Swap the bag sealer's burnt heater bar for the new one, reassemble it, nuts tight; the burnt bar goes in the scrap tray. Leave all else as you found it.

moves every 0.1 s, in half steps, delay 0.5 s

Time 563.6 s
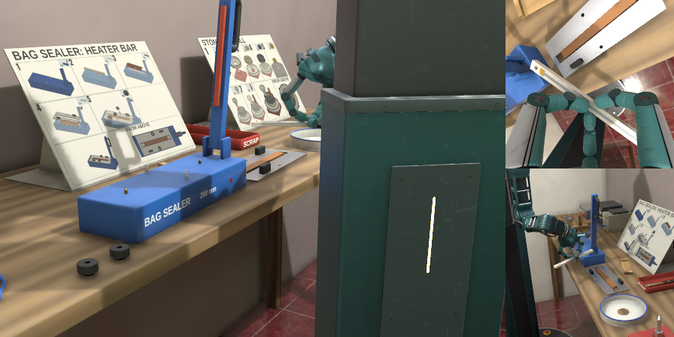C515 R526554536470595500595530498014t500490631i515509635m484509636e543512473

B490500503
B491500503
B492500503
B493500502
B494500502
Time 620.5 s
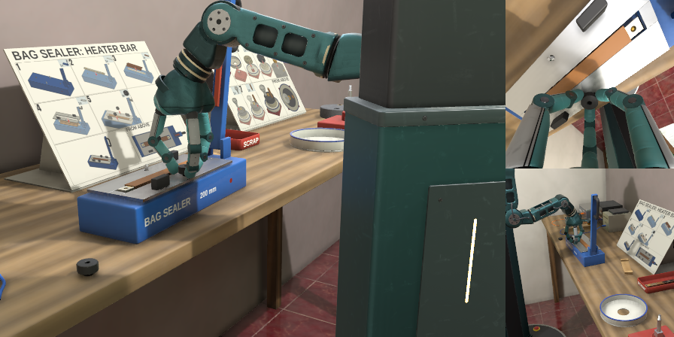C515 R472561482500600500599500488024t500480652i517510652m482510653e551512459

R498500502498424500500t500503501m503499501
Rt500503501m499500501
R500500500500528498500i501500500
R500500500500578498500t500501499i495497498m505497497
R502502500500604500500t500502498i494496497m508496496
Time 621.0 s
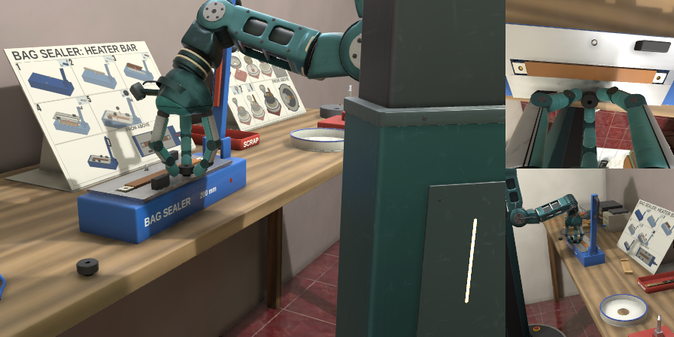C515 R472561482500600501580500560027t500477652i519511652m481511652e543512463

R502500500502612500500t500503498i494496497
R500500500502610500500t500504498
R500500500500608502500i495497498
R498498500501578504500t500502499i498498499m503498499
Rt500499500i501500500m501500500
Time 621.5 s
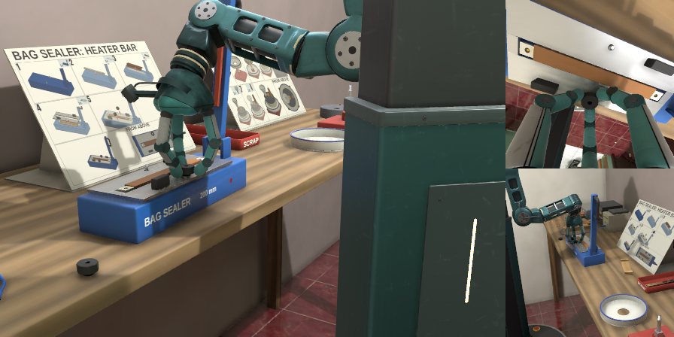C515 R471561482500600500568500573025t500480653i518510653m482511653e541512464

R500498500500478500500t500498500m499500500
R500500500500430498500t500498501i501501500m499501500
R500500500500402500500t500497500i502501500m498501499
R498500500500390500500t500496500i503502500m497502500
R498500500500388500500t500505500i497498500m501500500
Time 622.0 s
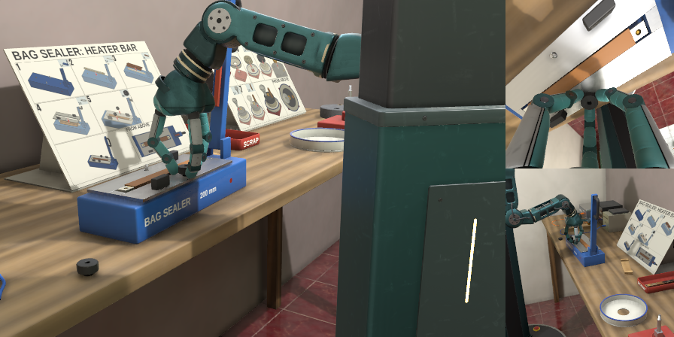C515 R472561482500600500599500490023t500480652i517510652m483510652e551512459

R500500500500388500500t500505499i496498499m505497499
R500500500498414500500t500501500i499500500m502499500
Rt500501500i499500500
R500500502500516498500t500504499i495497498m505497498
R502500500500570498500t500507497i492495496m508495496
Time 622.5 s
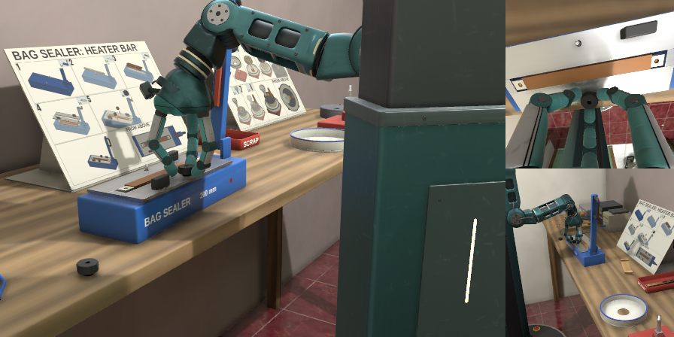C515 R472561482500600500593500538028t500477652i519511652m481511652e546512461

R502500500500602500500t500504498i495497498m506497497
R502500500500610500500
R502500500500610500500t500505499i495497498m506497498
R500500498500610500500t500506498i494497497m506496497
R500498498502586502500t500503499i497498499m504498499
